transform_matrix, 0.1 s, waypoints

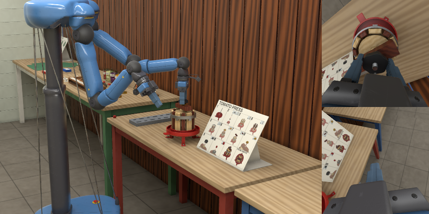R 461 -514 1093, 53 -41 -75, -61 -79 0, 0. L 631 -77 1001, 1 0 -100, 28 96 0, 57. Base. Camera 317 -2834 1673, 6 97 -25, 100 -7 0
right matrix: 0.587 -0.614 0.528 0.461 -0.461 -0.789 -0.407 -0.514 0.666 -0.004 -0.746 1.093; gripper: 0.000
left matrix: -0.960 0.281 0.005 0.631 0.281 0.960 0.003 -0.077 -0.004 0.004 -1.000 1.001; gripper: 0.057
base: 0.000 0.000 0.000

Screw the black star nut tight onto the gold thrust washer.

right matrix: 0.586 -0.614 0.528 0.460 -0.461 -0.789 -0.407 -0.514 0.666 -0.005 -0.746 1.093
left matrix: -0.961 0.278 0.003 0.630 0.278 0.961 -0.005 -0.078 -0.005 -0.004 -1.000 1.001; gripper: 0.067
base: 0.001 0.000 0.000
